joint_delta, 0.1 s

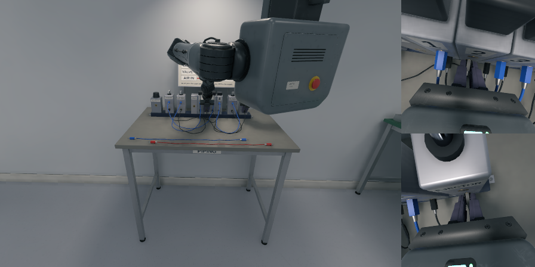R joints 98 38 -125 108 -60 -33 1, 531 -258 71, 46 -20 -87, -40 -92 0, 13. L joints 95 6 -125 75 -38 -9 -42, 640 -11 71, 46 -20 -87, -40 -91 0, 13. Torso joints 617. Base. Camera -524 539 504, 82 -36 -44, -39 -92 2

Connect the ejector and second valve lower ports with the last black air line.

R500499500501499498502514 L500500500500501499500514 B500500500
